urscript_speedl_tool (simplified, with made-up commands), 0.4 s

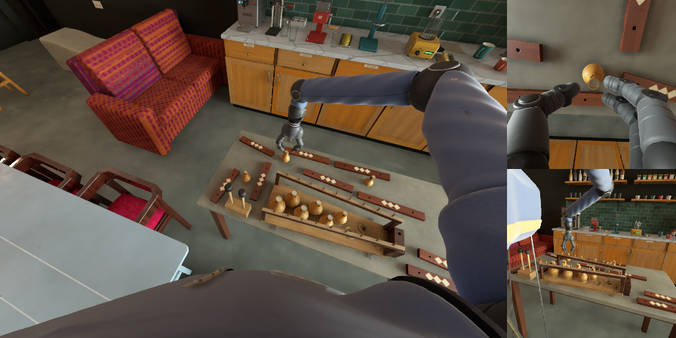R 194 818 718, 0 100 1, -93 -1 37, 37, tips 0 -30 176, 15 29 178, -15 29 178. Base. Camera 935, 0 82 57, 100 0 0

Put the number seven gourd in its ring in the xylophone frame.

speedl(in_tool([0.004, 0.000, 0.054, 0.00, 0.00, 0.00]), a=5)
rq_move(194)
set_thumb([0.000, 0.000, 0.000])
set_index([0.000, 0.000, 0.000])
set_middle([0.000, 0.000, 0.000])
set_base([0.000, 0.000, 0.000])
